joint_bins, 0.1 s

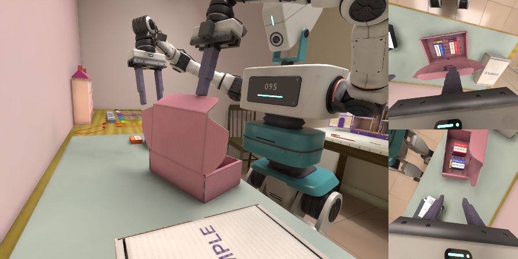R joints 120 45 -101 81 -58 98 -61, 487 -231 1015, -4 24 -97, 99 17 0, 59. L joints 126 12 -91 84 -70 98 -98, 459 20 1062, 25 5 -97, -17 99 0, 0. Torso joints 248. Base. Camera 767 433 1072, -56 -80 -21, -82 56 6

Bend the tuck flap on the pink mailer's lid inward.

128 128 128 127 128 128 128 117 126 130 126 135 126 124 132 0 128 128 128 128
